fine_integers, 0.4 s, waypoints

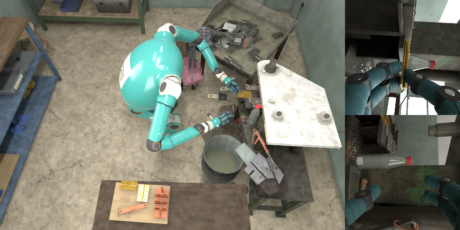R 441 -318 741, 92 34 -18, 17 6 98, 60, tips 0 -39 145, 12 38 147, -12 37 146. L 599 -39 631, 56 -83 -8, 4 -6 100, 0, tips 0 8 145, 12 -7 146, -12 -7 146. Base. Camera 10 -1122 2167, 4 52 -85, 99 -11 -2
44092,-31794,74129,11310,16175,13571,5951,0,-3905,14536,1152,3794,14673,-1152,3717,14609,59866,-3882,63120,15954,4854,4498,0,0,762,14469,1151,-678,14639,-1151,-690,14604,0,0,0

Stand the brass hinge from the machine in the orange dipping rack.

44090,-31795,74128,11313,16174,13573,5914,0,-3912,14562,1151,3824,14667,-1152,3752,14613,59178,-3789,63319,15953,4852,4496,0,0,-1967,12824,1152,1186,13541,-1152,1395,13519,0,9,5
